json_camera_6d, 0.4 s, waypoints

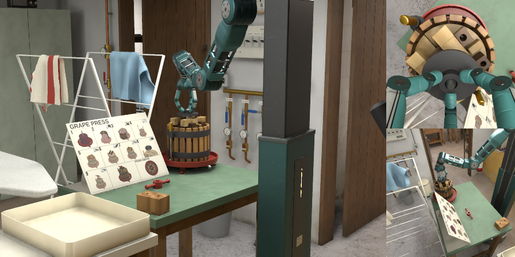R -24 -89 2469, 0 98 18, -39 16 -91, 29, tips 0 -22 152, 21 12 152, -20 11 152. Base. Camera 621, 0 -98 -18
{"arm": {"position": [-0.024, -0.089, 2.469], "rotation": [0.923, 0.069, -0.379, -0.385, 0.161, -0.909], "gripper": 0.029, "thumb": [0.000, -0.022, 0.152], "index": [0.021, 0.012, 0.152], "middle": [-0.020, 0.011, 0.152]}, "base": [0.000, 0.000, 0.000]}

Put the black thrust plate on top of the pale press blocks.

{"arm": {"position": [-0.024, -0.077, 2.471], "rotation": [0.923, 0.070, -0.379, -0.386, 0.163, -0.908], "gripper": 0.014, "thumb": [0.000, -0.006, 0.144], "index": [0.002, -0.001, 0.141], "middle": [-0.001, -0.004, 0.140]}, "base": [0.000, 0.000, 0.000]}
